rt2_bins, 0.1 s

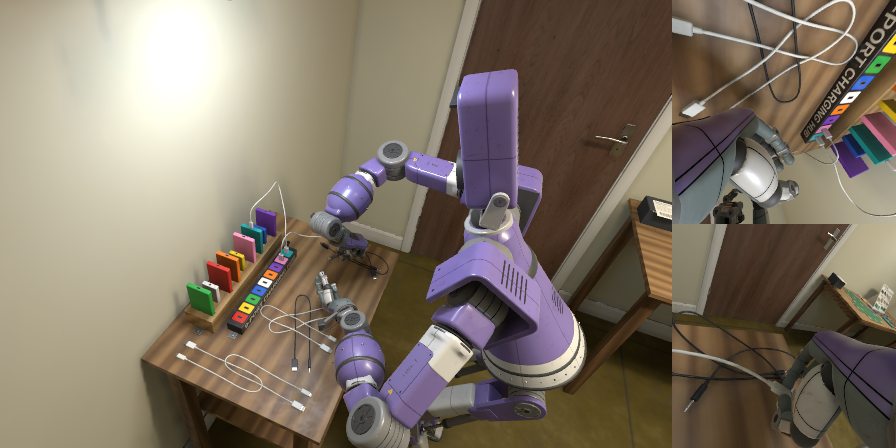R 420 -106 77, -2 -3 -100, -67 -74 3, 1, tips 17 35 106, 19 57 107, 6 45 63, -10 43 56. L 463 45 120, 67 -67 32, -18 27 95, 19, tips 15 -30 124, 24 -64 125, 6 -64 125, -10 -41 66. Base. Camera 182 803 1049, 24 -71 -66, -92 -38 8

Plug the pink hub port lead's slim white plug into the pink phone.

0 133 132 130 128 128 105 255 128 128 128 128 128 128 128 128 128 128 128 128 128 128 128 128 128 128 206 128 128 128 128 128 128 128 128 128 128 128 128 128 128 128
